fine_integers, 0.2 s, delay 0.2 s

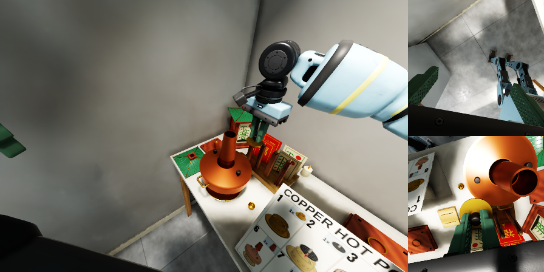R 507 -76 350, 0 0 -100, 72 69 0, 15. L 241 399 466, 0 0 -100, 0 -100 0, 110. Base. Camera 149 17 610, 77 16 -62, 20 -98 0
50658,-7566,34961,-12320,-28878,-39,1467,24051,39911,46585,-31412,8,-61,11000,0,0,0

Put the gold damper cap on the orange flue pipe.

51069,-1597,36855,-12341,-28906,-83,0,24056,39934,46612,-31424,7,-71,11000,6,5,4
